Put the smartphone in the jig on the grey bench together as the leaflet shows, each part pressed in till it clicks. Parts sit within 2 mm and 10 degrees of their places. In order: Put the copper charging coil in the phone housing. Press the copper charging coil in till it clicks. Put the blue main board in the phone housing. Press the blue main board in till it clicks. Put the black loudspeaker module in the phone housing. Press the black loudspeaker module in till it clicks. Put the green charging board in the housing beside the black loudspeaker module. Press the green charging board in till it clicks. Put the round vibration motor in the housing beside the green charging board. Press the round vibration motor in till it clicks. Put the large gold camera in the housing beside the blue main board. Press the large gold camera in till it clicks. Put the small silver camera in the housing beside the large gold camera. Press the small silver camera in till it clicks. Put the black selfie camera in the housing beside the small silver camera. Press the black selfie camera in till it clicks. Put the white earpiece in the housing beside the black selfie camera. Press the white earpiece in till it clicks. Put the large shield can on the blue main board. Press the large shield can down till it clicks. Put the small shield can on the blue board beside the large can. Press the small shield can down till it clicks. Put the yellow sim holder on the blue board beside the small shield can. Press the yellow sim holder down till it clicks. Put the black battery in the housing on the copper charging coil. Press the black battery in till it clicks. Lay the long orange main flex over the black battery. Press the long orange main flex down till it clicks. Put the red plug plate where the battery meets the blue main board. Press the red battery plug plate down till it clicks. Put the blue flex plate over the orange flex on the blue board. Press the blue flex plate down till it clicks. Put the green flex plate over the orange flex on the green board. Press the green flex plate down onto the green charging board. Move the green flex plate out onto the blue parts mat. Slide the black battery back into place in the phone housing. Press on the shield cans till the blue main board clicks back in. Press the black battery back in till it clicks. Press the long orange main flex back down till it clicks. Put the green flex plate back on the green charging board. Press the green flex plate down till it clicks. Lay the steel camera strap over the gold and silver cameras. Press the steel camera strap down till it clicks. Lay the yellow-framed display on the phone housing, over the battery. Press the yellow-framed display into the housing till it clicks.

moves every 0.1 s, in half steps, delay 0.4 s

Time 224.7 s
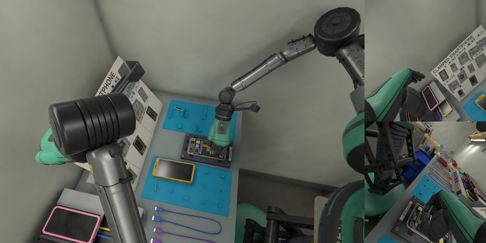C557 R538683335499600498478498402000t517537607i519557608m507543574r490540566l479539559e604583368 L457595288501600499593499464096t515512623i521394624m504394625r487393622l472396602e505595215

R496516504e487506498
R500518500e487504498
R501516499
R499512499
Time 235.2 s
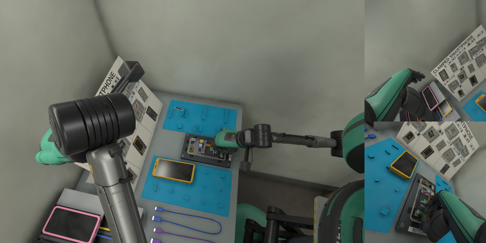C557 R540687333505600507410502543000t518537606i519553608m507543570r490540562l479539556e642659325 L457595288501600499593499464096t515512623i521394624m504394625r487393622l472396602e505595215

R474498576493498507500m500501498r499501499l500501499
R476510572493498507500
R478530562494500505500
R483538547498500504500
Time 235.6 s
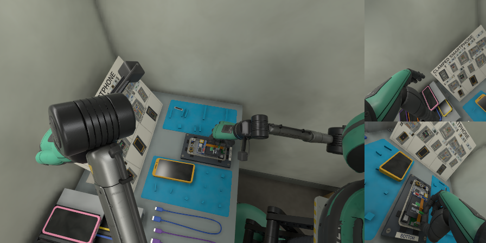C557 R537685341503600504410501543000t518537606i519553608m507544566r490541559l479540553e640659328 L457595288501600499593499464096t515512623i521394624m504394625r487393622l472396602e505595215

R491532529500500503500
R496520514
R498510504499500501500
hold
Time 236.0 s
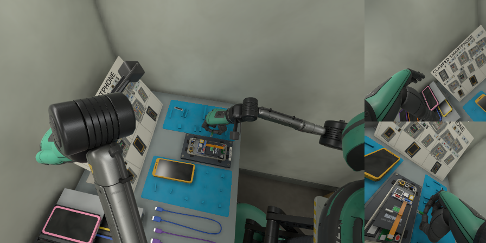C557 R531688355500600499409500542000t518537606i519553608m507545564r490541558l478541553e636657332 L457595288501600499593499464096t515512623i521394624m504394625r487393622l472396602e505595215

hold
hold
hold
R500504500500502500500
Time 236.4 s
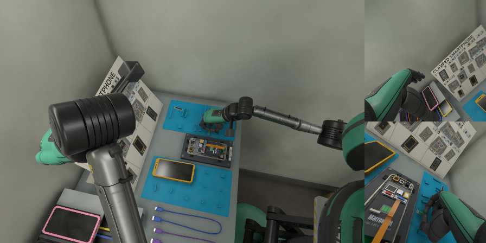C557 R530693360498600498409499542000t518537606i519553608m507545564r490541558l478541553e635658333 L457595288501600499593499464096t515512623i521394624m504394625r487393622l472396602e505595215

R500510500500504500500
R501510501
R503508500t500503499
Rt500501500i500499500
Rt500499500i500501500
Rt500498500i500502500
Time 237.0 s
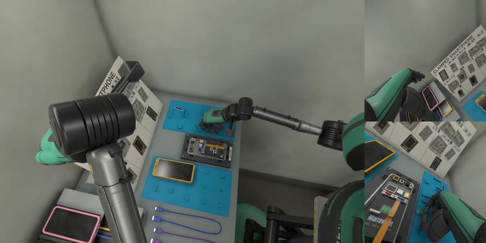C557 R530694360498600498410499543000t518537606i519553608m507545564r490541558l478541553e635658332 L457595288501600499593499464096t515512623i521394624m504394625r487393622l472396602e505595215

Rt500497500i500503500
Rt500495500i499507500m500499503r500500502l500500502
Rt500497500m500500506r500500504
Rt500499500m500499507r500499503l501497503
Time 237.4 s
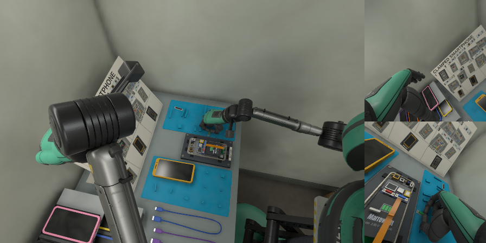C557 R530695360498600498410499543000t518537606i519553608m507545564r490541558l478541553e635658332 L457595288501600499593499464096t515512623i521394624m504394625r487393622l472396602e505595215

Rm499500506r500500502l501498503
R500492500r500500502l501499504
R500482497i500501500m500500502r500500502
R500456482500498500500m500500502r500500502
